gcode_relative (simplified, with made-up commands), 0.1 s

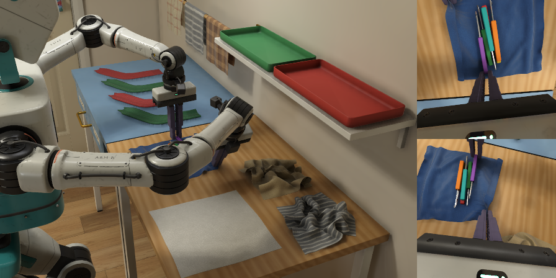R 582 -61 800, 0 50 -86, 100 4 2, 4. L 519 122 809, 0 0 -100, -100 -6 0, 10. Base. Camera 96 -1138 1554, 34 80 -50, 92 -39 0

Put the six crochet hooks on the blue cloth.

T1 G91 G1 X0.0 Y0.0 Z0.0 A0.0 B0.0 C0.0 S5.7
T2 G91 G1 X-2.1 Y-0.1 Z0.1 A0.0 B0.0 C0.0 S5.0
